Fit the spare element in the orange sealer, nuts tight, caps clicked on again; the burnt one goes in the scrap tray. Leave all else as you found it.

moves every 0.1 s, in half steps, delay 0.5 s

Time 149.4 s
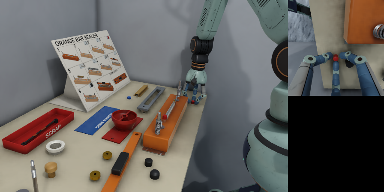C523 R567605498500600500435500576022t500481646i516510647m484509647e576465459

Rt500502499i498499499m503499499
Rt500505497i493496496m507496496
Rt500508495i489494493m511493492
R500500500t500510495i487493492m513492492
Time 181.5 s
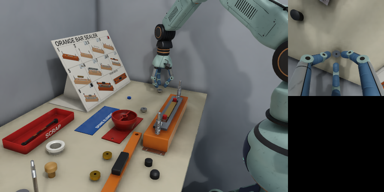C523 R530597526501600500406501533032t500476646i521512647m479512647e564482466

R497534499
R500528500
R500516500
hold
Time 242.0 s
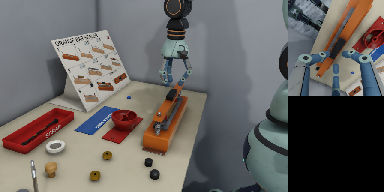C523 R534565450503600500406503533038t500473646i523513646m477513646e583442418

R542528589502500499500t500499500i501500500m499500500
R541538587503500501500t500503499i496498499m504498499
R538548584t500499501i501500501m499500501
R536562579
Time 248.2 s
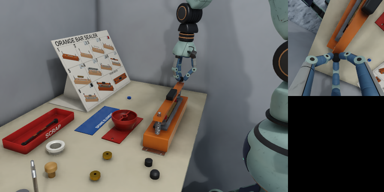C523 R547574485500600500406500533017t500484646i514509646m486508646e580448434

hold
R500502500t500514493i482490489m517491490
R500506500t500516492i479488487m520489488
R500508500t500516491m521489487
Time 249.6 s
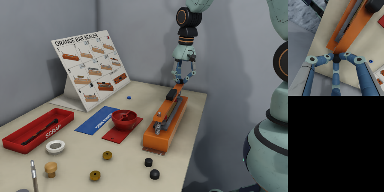C523 R547577485500600500406500533015t500486645i514509646m487508645e578449436

R500498500t500496500i503502500m497502500
R500478500t500497499
R499456496
R495454479t500499500m499501500
R487464458t500498501i501500500m498501501
R477470434t500497501
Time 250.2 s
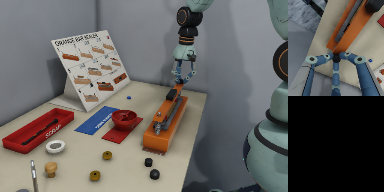C523 R547576485499600501406499533019t500484646i516510647m485509646e579449435

R470476413i501500500
R467482406i501500500
R466488404m499500500
R466492404
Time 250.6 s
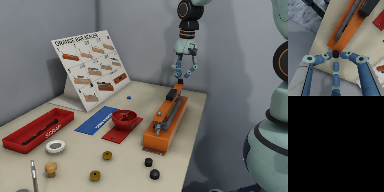C523 R547569483499600501406499533024t500481645i518511646m483510646e582446431

R466494404
R466498404
R466500402
R466504402
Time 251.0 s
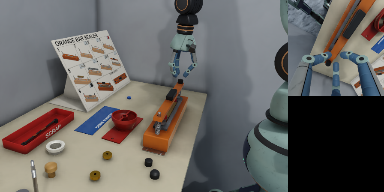C523 R541564465499600502406499533028t500478646i519511646m482511647e586441420

R466508404
R464512404
R465514406
R464520404
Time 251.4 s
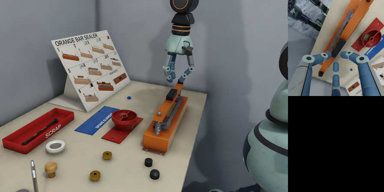C523 R534562444500600502406499533028t500478646i519511646m481511647e590440414

R464526404
R467536406
R469544411
R470556421
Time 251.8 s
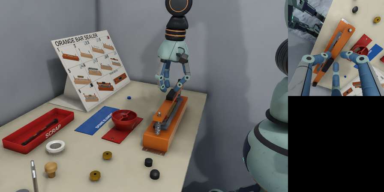C523 R527564423500600502406499533028t500478646i519511646m481511647e588440412

R474568433
R480582448
R488590466
R495582485
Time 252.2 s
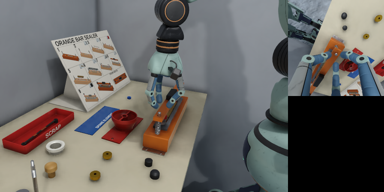C523 R520569402500600502406499533028t500478646i519511646m481511647e578443408

R499560496
R500532500
R500510500
R500502500500500500500
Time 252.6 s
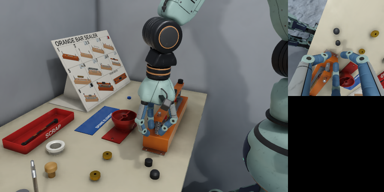C523 R514584387500600501406499533028t500478646i519511646m481511647e563450402

hold
hold
R497514499
R496528499498500501500
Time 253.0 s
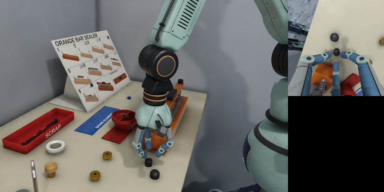C523 R514597385500600501406499533028t500478646i519511646m481511647e552458399

R496532499
R498528501
R502516499
R502506499
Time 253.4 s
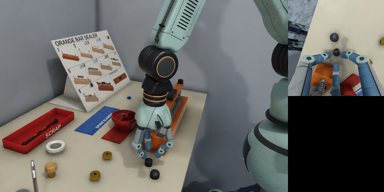C523 R513597385500600501406499533028t500478646i519511646m481511647e552458399

hold
hold
Rt500504500i496498500m504498500
hold
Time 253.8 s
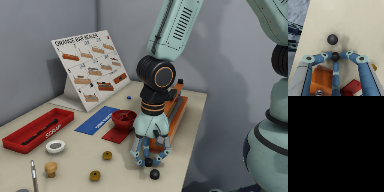C523 R513604384500600500406500533028t500478646i519511646m481511647e547462399

Rt500504500i496498500m504498500
Rt500504500i496498500m505497500
Rt500504500i496497500
Rt500502499i497498498m503498498
Rt500505497i493496496m507496495
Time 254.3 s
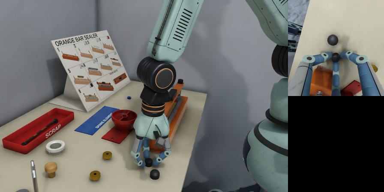C523 R513604384499600500406499533025t500480646i518510646m482510647e547462399

Rt500509495i488493493m512493493
R500498500
R500486500
R501470502
R502446506
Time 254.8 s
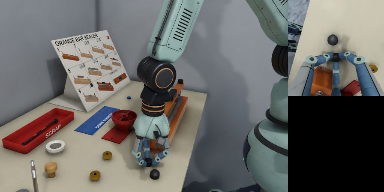C523 R513604384499600500406499533019t500482647i515509647m485508647e547462399

R502426512
R505418520499500498500
R508418529
R512420540
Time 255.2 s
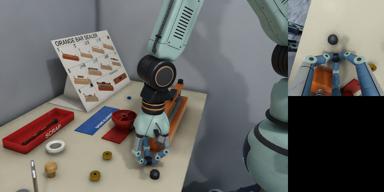C523 R513602384499600500406499533017t500483646i514508646m486508646e548462399

R516426552
R517438562
R518456564
R515484550501500497500
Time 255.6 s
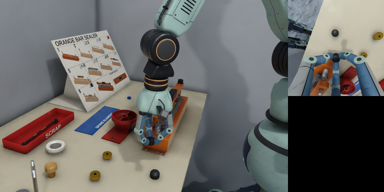C523 R514586388500600500406500533017t500483646i514508646m486508646e559453402

R512508534
R503512516
hold
hold
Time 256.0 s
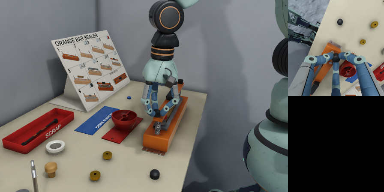C523 R517571400500600499406500533017t500483646i514508646m486508646e574444408

hold
hold
R502504499
R504506501501500502500
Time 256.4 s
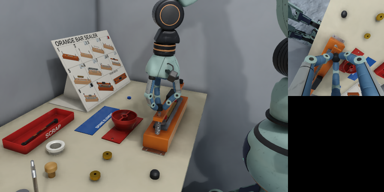C523 R519571406501600500406501533017t500483646i514508646m486508646e577443410

R503508501
R500510500
R500512500
R500510500
R500510500
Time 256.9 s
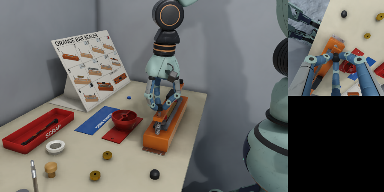C523 R519571406501600500406501533017t500483646i514508646m486508646e576443410

R500510500
R500508500
hold
hold
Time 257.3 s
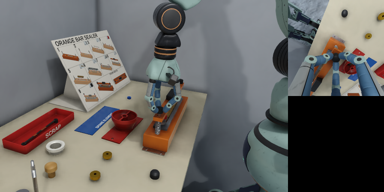C523 R520573406500600500406500533017t500483646i514508646m486508646e575444410

hold
R500502500t500513494i483490490m517491491
R500504500t500515492i480489487m520489488
R500508500
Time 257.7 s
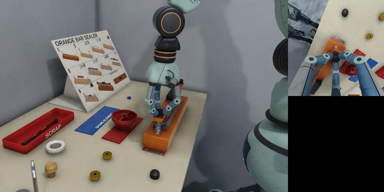C523 R520575406500600500406500533017t500483646i514508646m486508646e574445410

R500508500t500515492i480489487
R500510500
R500512500
R500512500
hold
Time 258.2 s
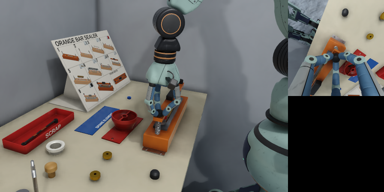C523 R520576406500600500406500533016t500484646i514508646m486508646e573445410

hold
R500504500t500507497i490494495m511494495
R500500500t500500501i499500500m501500500
Rt500498500i501501500m498501500
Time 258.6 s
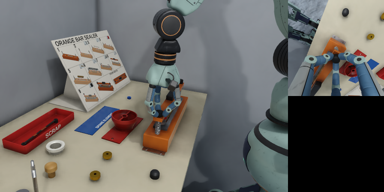C523 R520577406500600500406500533015t500484645i513508645m486508646e573445410

R501498497t500496500i503501500m497502500
R501474497t500489500i509505500m490505500
R502444499t500476500i522512500m478513499
R505418496t500479501m479512500
R506406492i514508500m487508500
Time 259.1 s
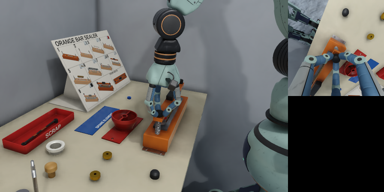C523 R520576406500600500406500533018t500483646i515509646m485509646e573445410

R508420487
R511444483t500498500
R507472491
R501490497
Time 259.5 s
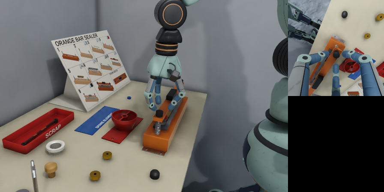C523 R520568406500600500406500533051t500466646i528516646m471517646e578443410

hold
hold
hold
hold
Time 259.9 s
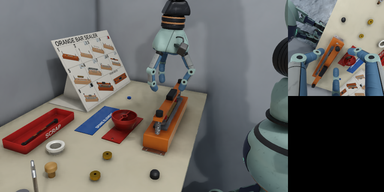C523 R522552403499600500406499533070t500457646i537521646m463522646e592439409

hold
hold
hold
hold
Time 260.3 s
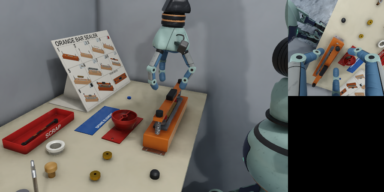C523 R522552403500600500406500533070t500457646i537521646m463522646e593438409

hold
hold
hold
hold
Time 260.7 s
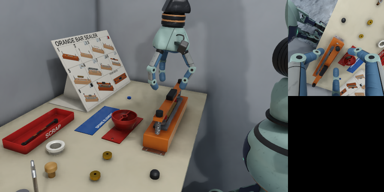C523 R522552403500600500406500533070t500457646i537521646m463522646e593438409

hold
hold
hold
hold
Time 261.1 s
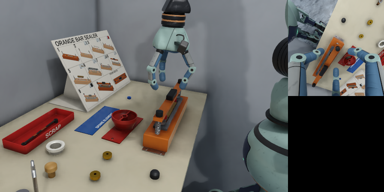C523 R522552403500600500406500533070t500457646i537521646m463522646e593438409

done
